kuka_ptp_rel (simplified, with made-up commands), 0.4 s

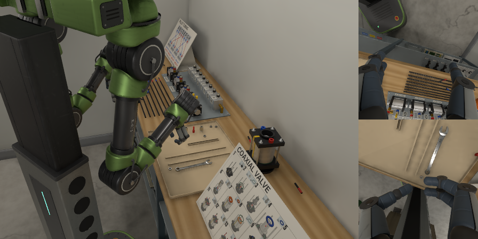R joints 3 -21 137 42 -101 108, 336 -156 1011, 10 3 -99, -15 -99 -4, 20, tips 0 -19 129, 12 18 131, -12 18 130. L joints 7 -5 130 -34 -99 -135, 413 320 1041, 0 0 -100, 42 91 0, 126, tips 0 75 145, 12 -74 147, -12 -74 147. Torso joints 735. Base. Camera -461 -785 1780, 66 51 -55, 61 -79 1

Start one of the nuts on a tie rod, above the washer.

R: PTP_REL {A1 -1.37, A2 -3.09, A3 -8.56, A4 -1.96, A5 5.99, A6 -5.92}
R: GRIP(20.6)
